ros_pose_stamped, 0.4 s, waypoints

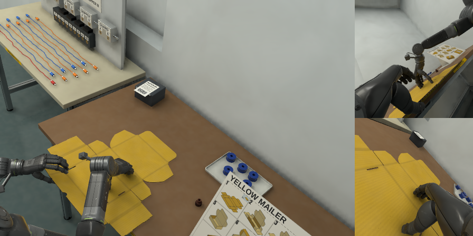R 519 -33 17, 2 0 -100, 94 34 2, 86, tips 15 -5 124, 21 97 126, 4 96 125, -12 98 122, -28 97 105. L 340 85 56, 64 -53 -55, -42 35 -84, 65, tips 16 -4 124, 20 -84 126, 4 -84 125, -12 -84 122, -27 -86 109. Base. Camera -30 -772 1171, 57 49 -66, 72 -68 12
right_pose: {position: {x: 0.5189, y: -0.0330, z: 0.0166}, orientation: {x: 0.575, y: 0.818, z: 0.006, w: 0.006}}
right_gripper: {position: 0.0860}
right_thumb: {thumb_x: 0.0148, thumb_y: -0.0049, thumb_z: 0.1236}
right_index: {index_x: 0.0208, index_y: 0.0965, index_z: 0.1255}
right_middle: {middle_x: 0.0041, middle_y: 0.0957, middle_z: 0.1253}
right_ring: {ring_x: -0.0124, ring_y: 0.0976, ring_z: 0.1216}
right_little: {little_x: -0.0282, little_y: 0.0975, little_z: 0.1054}
left_pose: {position: {x: 0.3395, y: 0.0849, z: 0.0561}, orientation: {x: -0.375, y: 0.796, z: -0.429, w: 0.202}}
left_gripper: {position: 0.0649}
left_thumb: {thumb_x: 0.0160, thumb_y: -0.0042, thumb_z: 0.1239}
left_index: {index_x: 0.0205, index_y: -0.0841, index_z: 0.1257}
left_middle: {middle_x: 0.0042, middle_y: -0.0841, middle_z: 0.1255}
left_ring: {ring_x: -0.0122, ring_y: -0.0843, ring_z: 0.1218}
left_little: {little_x: -0.0274, little_y: -0.0860, little_z: 0.1091}
base: {forward: 0.0000, left: 0.0000, turn_left: 0.000}

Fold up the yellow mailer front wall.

right_pose: {position: {x: 0.5164, y: -0.0337, z: 0.0022}, orientation: {x: 0.574, y: 0.819, z: 0.000, w: 0.002}}
right_gripper: {position: 0.0846}
right_thumb: {thumb_x: 0.0159, thumb_y: 0.0013, thumb_z: 0.1256}
right_index: {index_x: 0.0208, index_y: 0.0967, index_z: 0.1255}
right_middle: {middle_x: 0.0049, middle_y: 0.1042, middle_z: 0.1259}
right_ring: {ring_x: -0.0125, ring_y: 0.0980, ring_z: 0.1217}
right_little: {little_x: -0.0277, little_y: 0.0978, little_z: 0.1054}
left_pose: {position: {x: 0.3943, y: 0.0857, z: 0.0861}, orientation: {x: -0.470, y: 0.793, z: -0.335, w: 0.196}}
left_gripper: {position: 0.0528}
left_thumb: {thumb_x: 0.0142, thumb_y: -0.0130, thumb_z: 0.1249}
left_index: {index_x: 0.0207, index_y: -0.0845, index_z: 0.1255}
left_middle: {middle_x: 0.0040, middle_y: -0.0839, middle_z: 0.1253}
left_ring: {ring_x: -0.0121, ring_y: -0.0843, ring_z: 0.1217}
left_little: {little_x: -0.0274, little_y: -0.0864, little_z: 0.1090}
base: {forward: 0.0002, left: 0.0000, turn_left: 0.000}
